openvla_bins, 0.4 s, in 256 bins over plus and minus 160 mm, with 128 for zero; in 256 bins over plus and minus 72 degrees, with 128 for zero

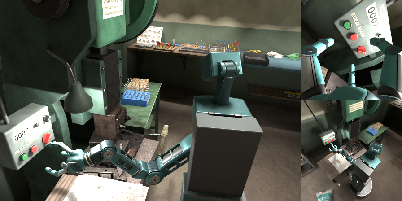R -421 244 953, -95 -10 29, 25 -83 50, 103, tips 0 -59 153, 52 30 153, -52 30 153. Base. Camera 1754, 3 -88 -47

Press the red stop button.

166 137 119 128 128 128 184 128 128 128 128 128 128 128 128 128 128 128 128
